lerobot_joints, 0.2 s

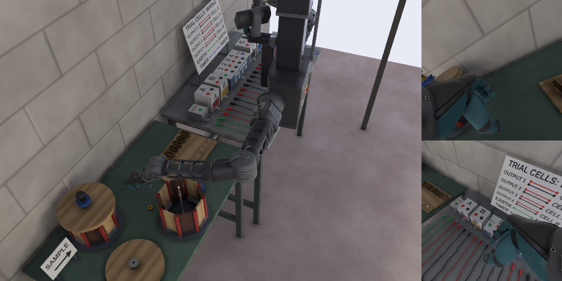R joints 74 101 -26 130 129 -102 48, 252 -320 337, -38 28 -88, 92 6 -38, 13, tips 15 27 125, 15 66 126, 6 43 74, -10 40 66. L joints 51 94 -57 85 98 -44 -3, 515 642 91, 7 -4 -100, -99 -11 -6, 54, tips 15 -12 124, 24 -82 125, 6 -82 125, -10 -41 66. Torso joints 226. Base. Camera -206 1506 1434, 27 -65 -71, -94 -33 -6
{"right_j1.pos": 73.8, "right_j2.pos": 100.9, "right_j3.pos": -25.8, "right_j4.pos": 129.9, "right_j5.pos": 129.3, "right_j6.pos": -101.6, "right_j7.pos": 48.1, "right_grip.pos": 13, "right_thumb_x.pos": 15.3, "right_thumb_y.pos": 27.0, "right_thumb_z.pos": 124.7, "right_index_x.pos": 15.3, "right_index_y.pos": 66.4, "right_index_z.pos": 125.5, "right_middle_x.pos": 6.5, "right_middle_y.pos": 43.1, "right_middle_z.pos": 73.6, "right_ring_x.pos": -10.0, "right_ring_y.pos": 40.2, "right_ring_z.pos": 65.7, "left_j1.pos": 51.0, "left_j2.pos": 93.7, "left_j3.pos": -56.6, "left_j4.pos": 85.1, "left_j5.pos": 97.5, "left_j6.pos": -44.2, "left_j7.pos": -3.1, "left_grip.pos": 57, "left_thumb_x.pos": 15.2, "left_thumb_y.pos": -12.1, "left_thumb_z.pos": 124.1, "left_index_x.pos": 24.0, "left_index_y.pos": -81.5, "left_index_z.pos": 125.0, "left_middle_x.pos": 6.3, "left_middle_y.pos": -81.5, "left_middle_z.pos": 125.2, "left_ring_x.pos": -9.8, "left_ring_y.pos": -40.6, "left_ring_z.pos": 66.1, "t1.pos": 226.3, "forward.pos": 0.0, "left.pos": 0.0, "turn_left.pos": 0.0}

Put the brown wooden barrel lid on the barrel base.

{"right_j1.pos": 73.8, "right_j2.pos": 100.8, "right_j3.pos": -25.8, "right_j4.pos": 129.9, "right_j5.pos": 129.2, "right_j6.pos": -101.7, "right_j7.pos": 48.1, "right_grip.pos": 13, "right_thumb_x.pos": 15.3, "right_thumb_y.pos": 26.6, "right_thumb_z.pos": 124.6, "right_index_x.pos": 15.2, "right_index_y.pos": 66.2, "right_index_z.pos": 125.5, "right_middle_x.pos": 6.4, "right_middle_y.pos": 43.3, "right_middle_z.pos": 73.0, "right_ring_x.pos": -10.0, "right_ring_y.pos": 40.4, "right_ring_z.pos": 65.3, "left_j1.pos": 50.3, "left_j2.pos": 97.2, "left_j3.pos": -58.7, "left_j4.pos": 83.2, "left_j5.pos": 91.1, "left_j6.pos": -41.1, "left_j7.pos": 9.5, "left_grip.pos": 57, "left_thumb_x.pos": 15.2, "left_thumb_y.pos": -12.7, "left_thumb_z.pos": 124.1, "left_index_x.pos": 24.0, "left_index_y.pos": -80.8, "left_index_z.pos": 125.0, "left_middle_x.pos": 6.2, "left_middle_y.pos": -80.8, "left_middle_z.pos": 125.1, "left_ring_x.pos": -9.8, "left_ring_y.pos": -40.3, "left_ring_z.pos": 65.4, "t1.pos": 226.4, "forward.pos": 0.0, "left.pos": -0.1, "turn_left.pos": 0.0}
